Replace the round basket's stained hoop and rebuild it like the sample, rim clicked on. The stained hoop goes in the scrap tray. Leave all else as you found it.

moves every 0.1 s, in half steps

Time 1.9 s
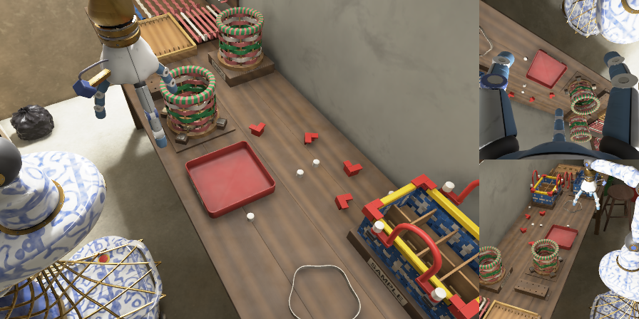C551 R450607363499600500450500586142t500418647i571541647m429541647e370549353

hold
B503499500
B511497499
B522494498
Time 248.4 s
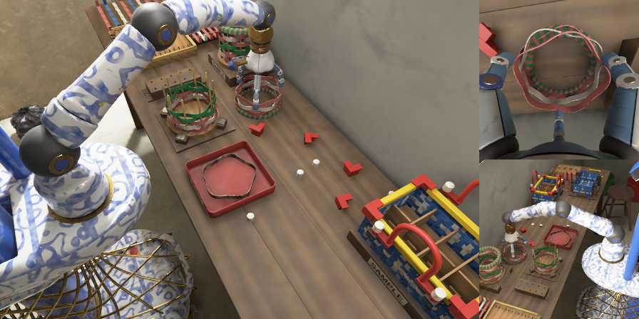C551 R507678466499600499513501599142t500420646i567538646m431539646e449593414

Rt500517505i469483505m531483506
Rt500518504i471486504m530485505
Rt500518504
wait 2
R500486500
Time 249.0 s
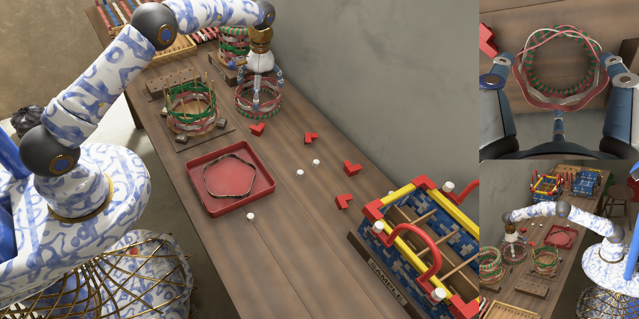C551 R507678466499600499513501599138t500420647i565535647m432537647e449593414

R500468500
R499442499
R499422499
R497408497
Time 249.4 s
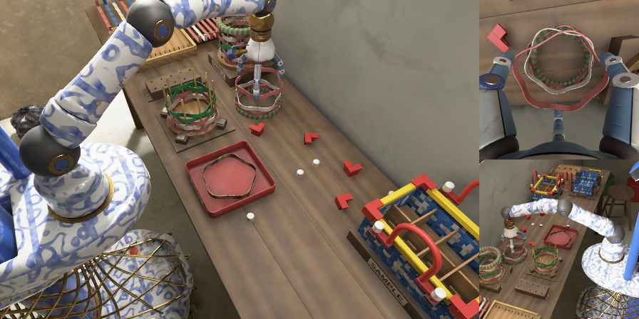C551 R507666466499600499513501599138t500420647i566535647m432537647e448590412

R490406495
R467418487
R440436476e446426476
R421462466
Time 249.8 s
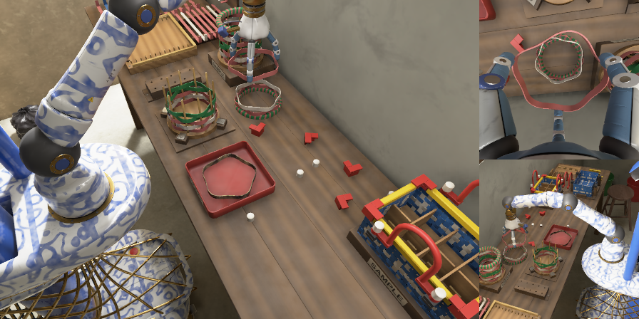C551 R500648463500600499513501599138t500420647i566535647m433537647e440578408

R413488463
R409500458t500518504m528485504
R407500460
R406498461
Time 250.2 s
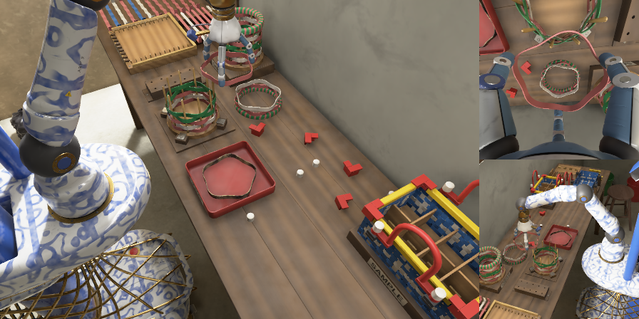C551 R480646454500600500513500599138t500420647i565535647m432537647e425562398

R409500461
R411500461499498501500
R416500463
R434500471
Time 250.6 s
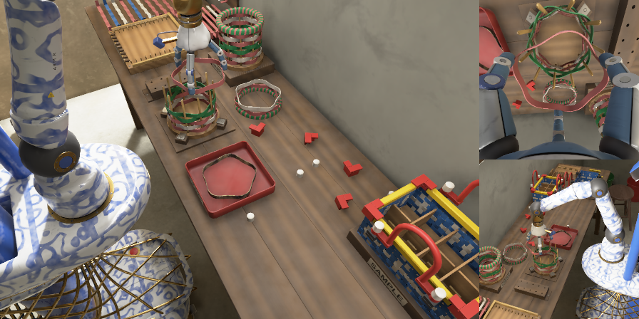C551 R461646445500600500513500599138t500420647i565535647m432537647e413554386

R454500482
R476500492
hold
hold
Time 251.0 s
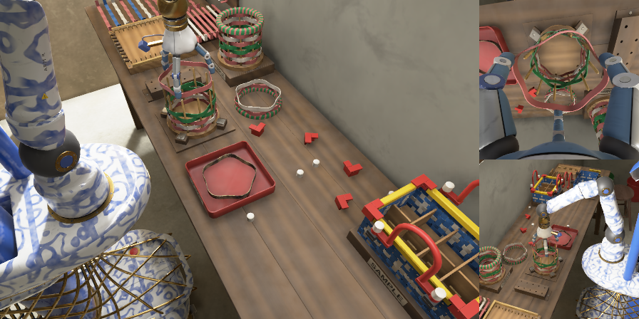C551 R454646443500600499512501599138t500420647i565535647m432537647e409552383

hold
R503508500t500522504i468484503m532482504
R503518500i467484503m533481504
R503522500499500501500
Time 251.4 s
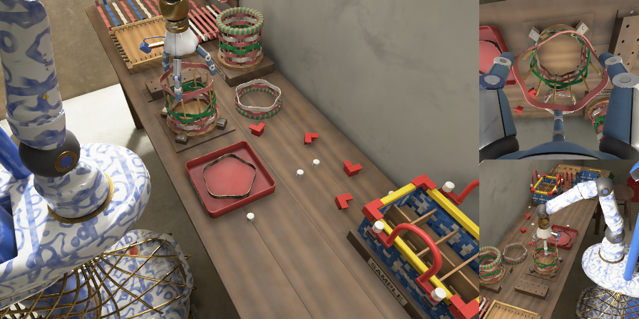C551 R455648443500600499513501599138t500421647i565535647m432537647e410553384

R500520500
R500518500
R500520500499500501500
R500522500497500503500
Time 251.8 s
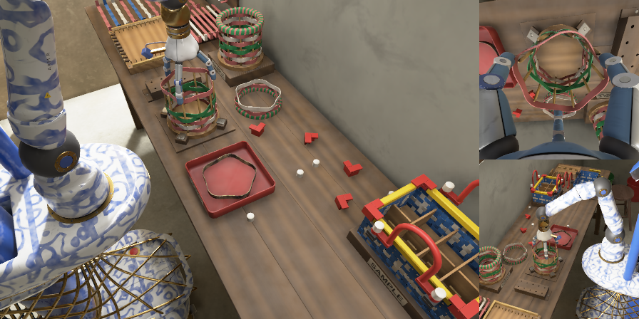C551 R454652443499600498512502599138t500421647i565536647m432537647e411553385

R500520500
R500514500
hold
R500506497497502503500
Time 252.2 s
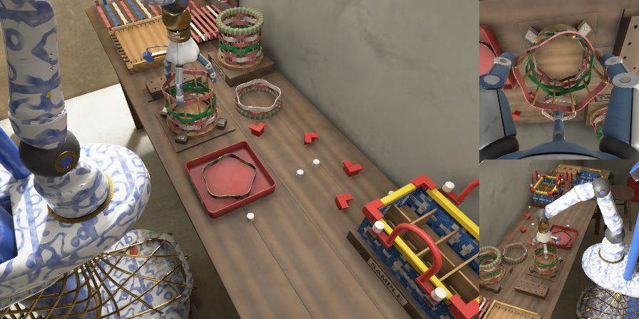C551 R454655443499600498512502599138t500421647i565536647m432537647e412554386

R500504497
hold
hold
hold
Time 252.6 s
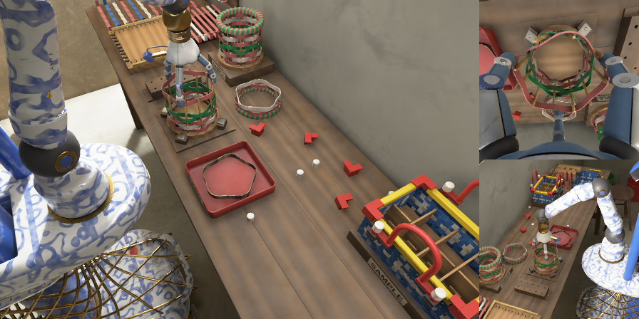C551 R454655443499600498513502599138t500421647i565536647m432537647e412554386

Rt500514504i478489504m521487505
R500502497497498503500t500503501i495497502m505497502
Rt500499500i501500500m499500500
R501502499499500501500t500499500i501500500m499501500
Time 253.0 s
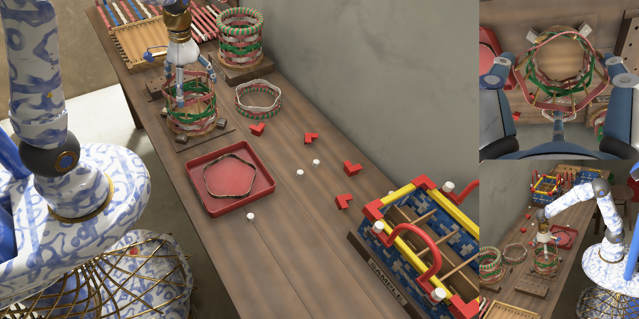C551 R454655443498600497512503599141t500420647i567537647m431538647e412554387

R504502502501498499500t500498500i501501500
R508500503504494496500t500498500i501501500m499501500
R510500505504490496500t500494498i506504498m495504498
R512502505506490495500t500489494i512509494m490507494
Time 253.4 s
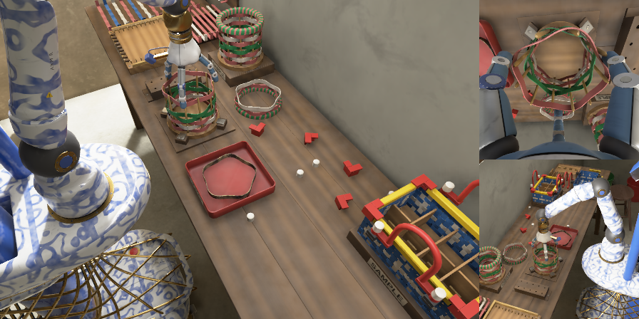C551 R456655443500600500508500600142t500416646i570538646m429539646e412554386

R512502505506490495500t500486490i517512488m488508491
R508500503504492496500t500490493i512509491m491506493
R503500503503496497500t500496496i505504495
hold
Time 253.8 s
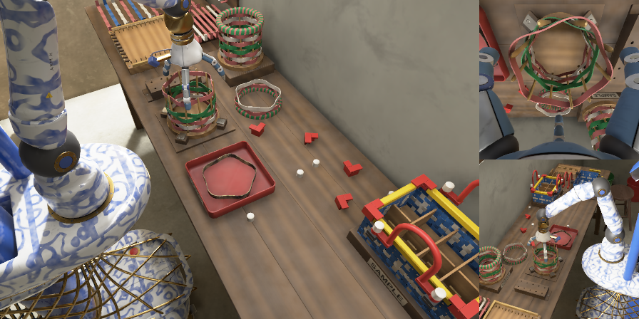C551 R458656444503600503502497600142t500403637i584549637m418547639e412554386

Rt500501500i499499501m499501499
hold
Rt500503502i498498502m503499502
R500500500499500499500t500508506i493496506m508496506
R501502501497500497500t500510507i489494508m510494508
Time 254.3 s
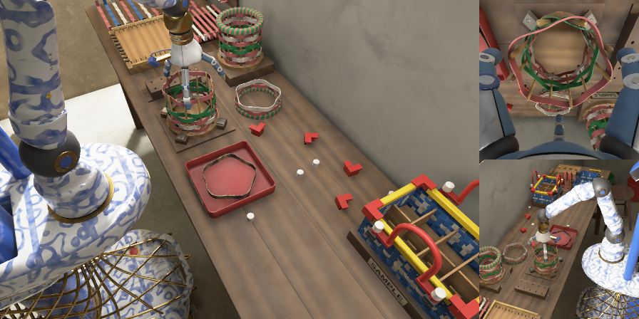C551 R458656444504600503502497600142t500409641i581546640m421546641e412554386

Rt500510507i489494508m510494507
R500500500t500509505i487493505m511494505
Rt500508502m512493502
Rt500495497i499499501
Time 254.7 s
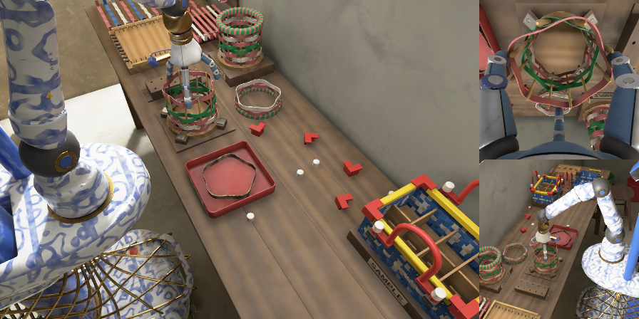C551 R458656445505600502502498600142t500416645i572543645m435538647e412554386

Ri503501499m510494499
Rm509495500
Rm510494500
Ri501500499m506497500
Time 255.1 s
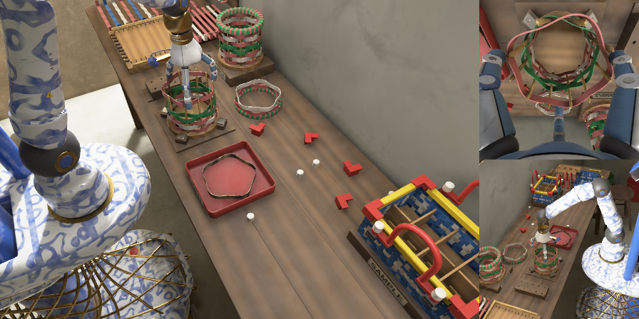C551 R458656445505600502502498600142t500410642i576544644m444532647e412554386

Rt500523508i480488507m518490501
Rt500539510i459477509m535480497
Rt500550507i443468504m549472488
Ri443467503m550472487
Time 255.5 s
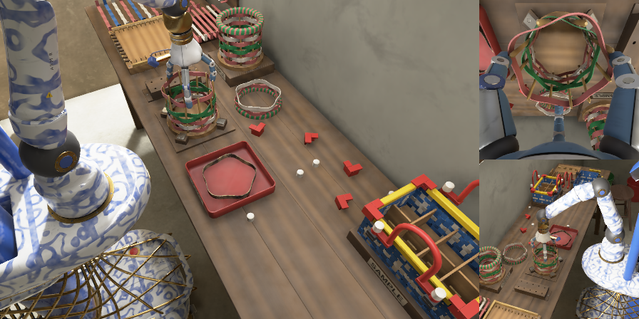C551 R458656444504600502502498600137t500419646i573544644m446531647e412554386

R500500500500500500500t500544505i444465503
Ri444464503m551472487
Ri445465503m551473487
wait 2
R501504499497500503500
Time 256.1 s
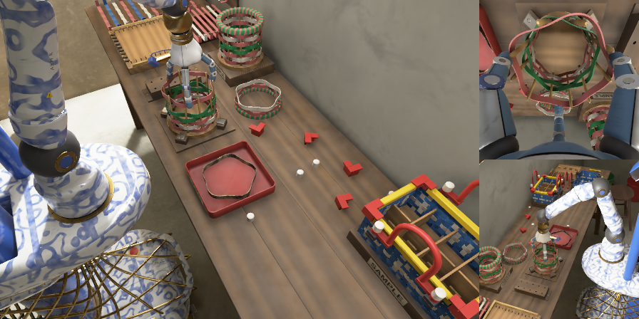C551 R458656444504600501502498600136t500419646i573544644m446531647e412554386

R503508497494500505500t500542504m552474487
R503514497
R502522496497500503500
R500526497
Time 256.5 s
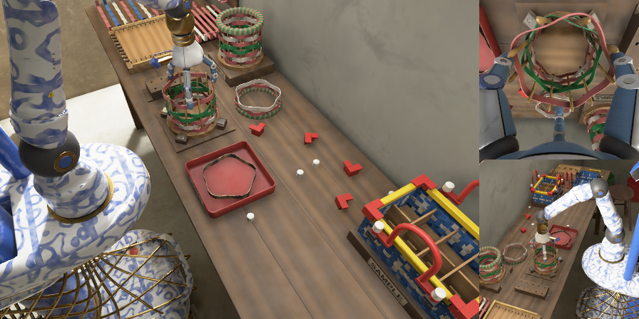C551 R458658444503600501501499600136t500421647i573545644m447531647e413555388

R500530497
R500532497t500539504m552476487
R499530496493500504500i443463504m552479488
R499526496491502505500
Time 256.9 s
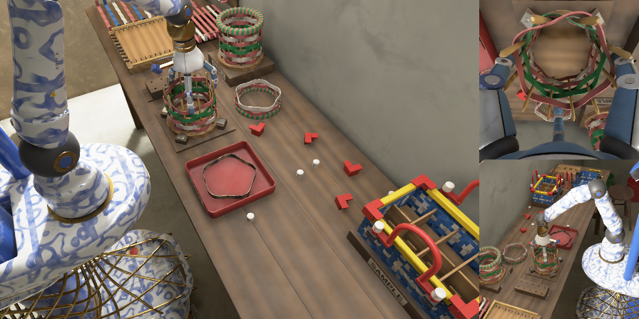C551 R458662444504600500501500600135t500421647i575545643m447529647e414555389

R499524499493502507500m552481488
Rt500543504i443466505m547474489
hold
hold
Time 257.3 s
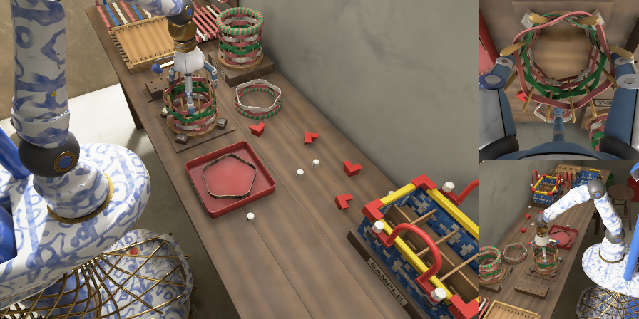C551 R458662444503600499501501600134t500422647i574545643m447529646e415556390

hold
R499516496
R499510496
R500504497
R499500499t500532504i458473508m537481495
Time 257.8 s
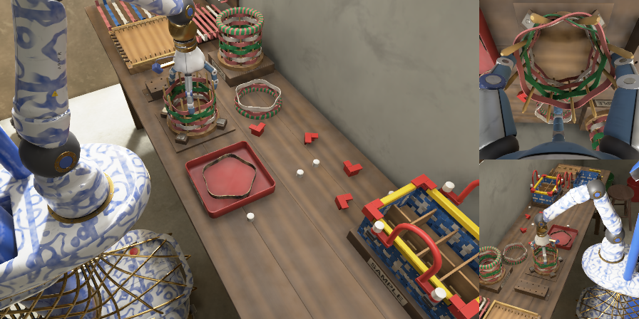C551 R459662444502600498501502600134t500422648i574546643m447528647e415556390

R499500499497500503500t500511503i486491506m513493501
Rt500499500i501500500m500501500
Rt500499500i501500499m499501500
Rt500499500i502500499m499501500
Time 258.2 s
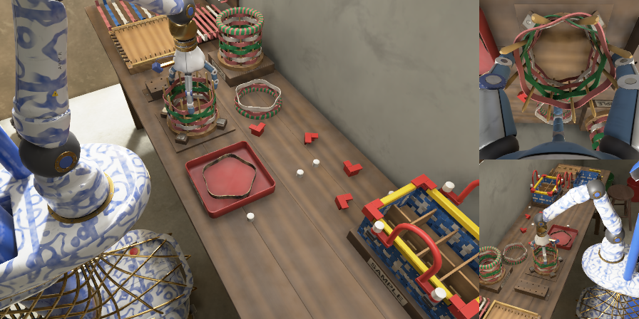C551 R458662444501600497501503600139t500420647i576547642m444529647e415556391

Rt500498500i501500499m499501500
R499498499t500495499i505502497m495504501
R499484499t500490495i511504491m484511499
R500470500501500501500t500486491i515506489m475516493
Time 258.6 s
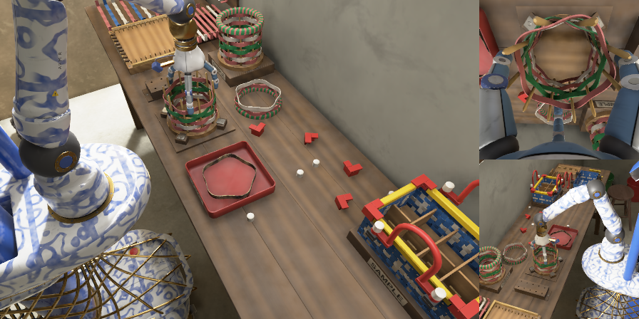C551 R458661444501600497501503600142t500414646i580549639m438534647e415556390

R500462500i513505491m478514491
R500460500501500501500t500494495i507503495m487509492
R500458500i501500499
R501458499501500501500i498498502
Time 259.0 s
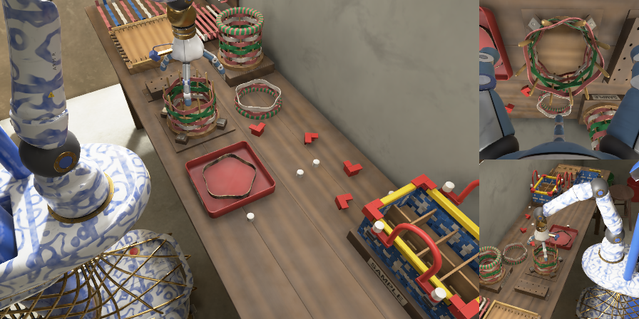C551 R458652444500600498501502600142t500404638i591553632m417548639e413554387

R500462497i497498502
R500466500i497498502
R500482500i496498503
R500494500i496498503
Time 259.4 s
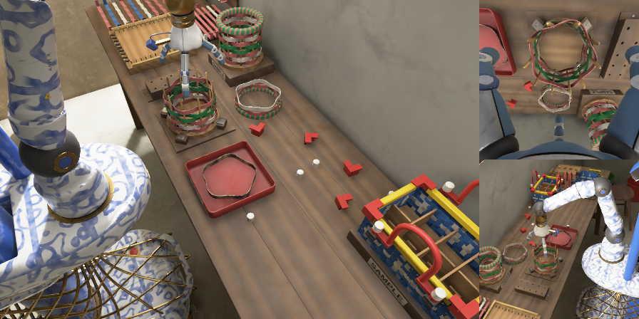C551 R458645444499600499501502600142t500404638i588551634m417548638e412553385

Ri495497504
hold
hold
R499508501507500496500
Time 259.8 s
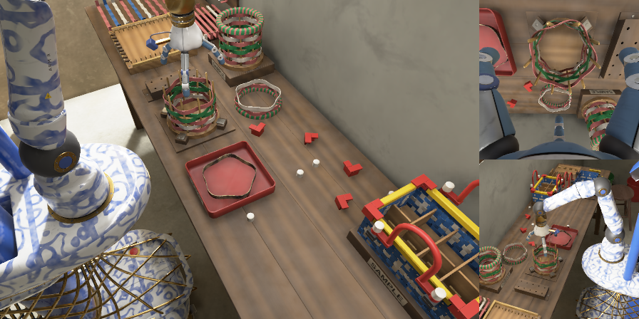C551 R458645444499600498501502600142t500404638i583548638m417548638e412553385

R496518501512500492500
R496530498510500491500
R497546500509502492500
R500554503
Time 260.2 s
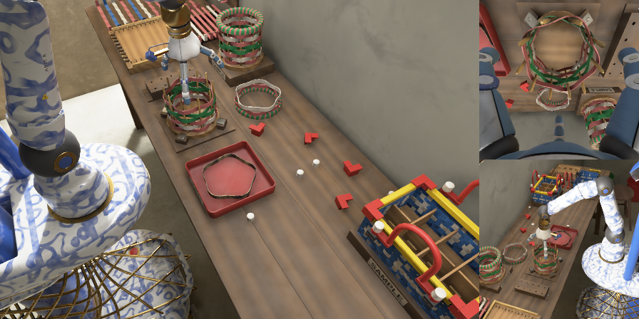C551 R458652444505600506502494600142t500404638i583548638m417548638e410552382

R500556500
R500546500501500499500
R500530500
hold
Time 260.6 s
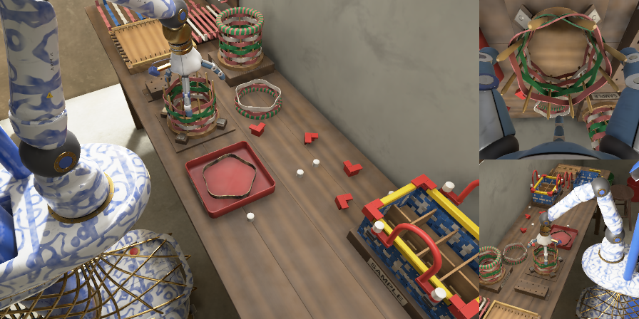C551 R458662445506600507502492600142t500404638i583548638m417548638e413554386

hold
R500500500
Rt500506504i495497504m506496505
Rt500511507i490494507m511493508
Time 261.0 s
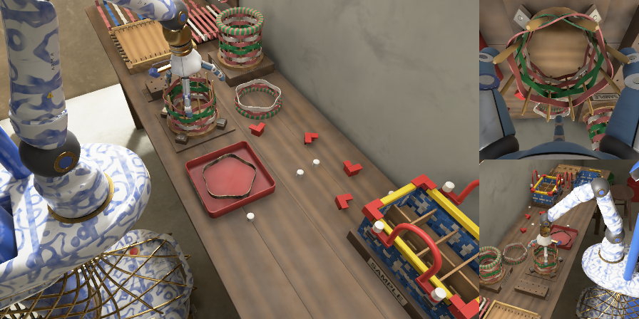C551 R458662445506600507502492600142t500406640i581547640m419547640e413554386

Rt500512508i490494508m512493508
Rt500510506i490494506m512493505
Rt500508503i490494503m511494502
Rt500496497i500500499m510495501
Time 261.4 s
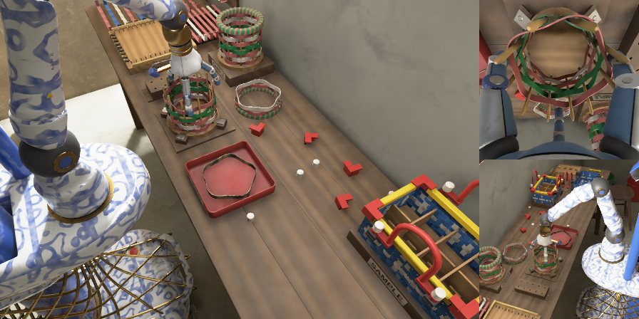C551 R458662445506600507502492600142t500416645i573543645m434538647e413554386

Rm510494500
R501500499m510494500
Ri503502499m510494500
Rm510494500
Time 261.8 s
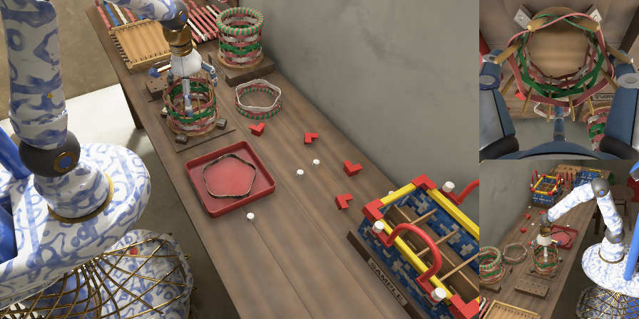C551 R458662444507600507502492600142t500411642i575543643m443533647e413554386

Rt500516506i493496503m508495501
Rt500532509i471483509m527484500
Rt500545508i452472507m544475492
Rt500546504i447468504m550471487
Rt500544504m550472487
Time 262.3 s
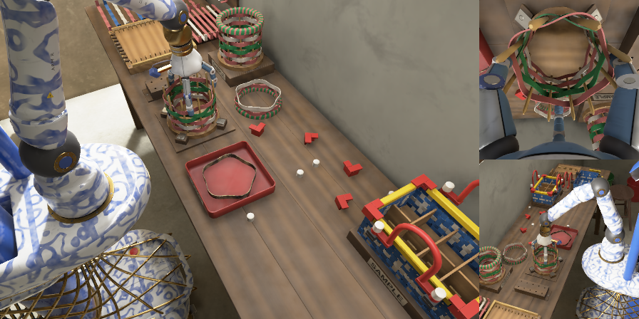C551 R458662444506600507502493600135t500420646i573544644m446531647e413554386

hold
Ri448467504
Rm551473487
hold
R499504501500498503500t500546503i443464502m555471484
R501510501494498505500t500547502i442463501m556471482
